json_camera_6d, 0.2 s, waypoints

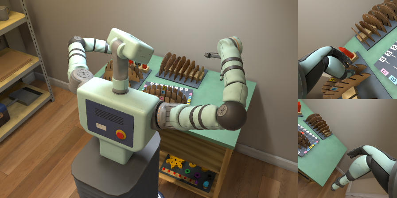R 328 -117 1203, 0 75 67, 45 -60 67, 81, tips 13 -10 103, 18 89 104, 3 90 105. L -67 -214 1772, 2 70 71, -35 67 -65, 14, tips 13 -26 104, 18 -53 106, 3 -53 105. Base. Camera 1190, 0 -74 -67
{"right": {"position": [0.328, -0.117, 1.203], "rotation": [-0.894, -0.298, 0.335, 0.448, -0.596, 0.666], "gripper": 0.081, "thumb": [0.013, -0.010, 0.103], "index": [0.018, 0.089, 0.104], "middle": [0.003, 0.090, 0.105]}, "left": {"position": [-0.067, -0.214, 1.772], "rotation": [0.936, 0.238, -0.261, -0.353, 0.674, -0.649], "gripper": 0.014, "thumb": [0.013, -0.026, 0.104], "index": [0.018, -0.053, 0.106], "middle": [0.003, -0.053, 0.105]}, "base": [0.000, 0.000, 0.000]}

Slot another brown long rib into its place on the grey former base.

{"right": {"position": [0.328, -0.117, 1.203], "rotation": [-0.894, -0.298, 0.336, 0.449, -0.596, 0.666], "gripper": 0.081, "thumb": [0.013, -0.010, 0.103], "index": [0.018, 0.089, 0.104], "middle": [0.003, 0.090, 0.105]}, "left": {"position": [-0.104, -0.238, 1.800], "rotation": [0.928, 0.248, -0.278, -0.371, 0.676, -0.636], "gripper": 0.014, "thumb": [0.013, -0.026, 0.104], "index": [0.018, -0.053, 0.106], "middle": [0.003, -0.053, 0.105]}, "base": [0.000, 0.000, 0.000]}
